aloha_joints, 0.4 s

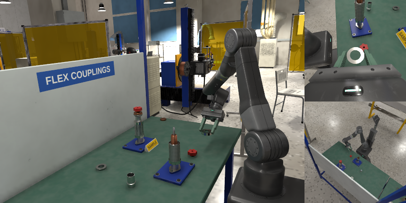R joints 45 33 95 37 88 39, 341 -169 124, 10 75 -65, 99 -13 0, 54. Torso joints 392. Base. Camera 11 912 580, 50 -83 -26, -86 -50 -5
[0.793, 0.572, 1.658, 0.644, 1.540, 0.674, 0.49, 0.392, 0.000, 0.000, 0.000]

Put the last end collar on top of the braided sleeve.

[0.576, 0.379, 1.704, 0.745, 1.572, 0.877, 0.40, 0.392, 0.000, 0.000, 0.000]
